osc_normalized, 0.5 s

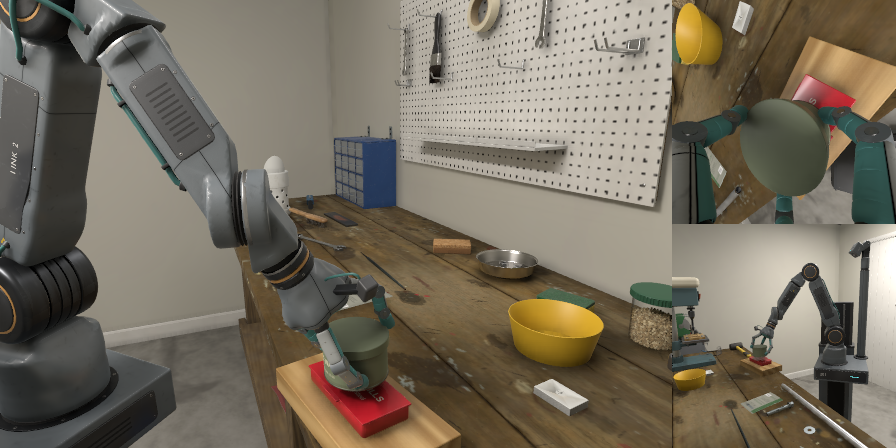R 214 -434 114, 44 -34 -83, -65 52 -55, 87, tips 0 -52 146, 43 26 146, -45 27 146. Camera -264 -652 421, 86 44 -25, 45 -89 -4

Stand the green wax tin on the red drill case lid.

[0.014, -0.004, -0.092, 0.000, 0.000, 0.000, -0.02, 0.000, 0.000, 0.000, 0.000, 0.000, 0.000, 0.000, 0.000, 0.000]
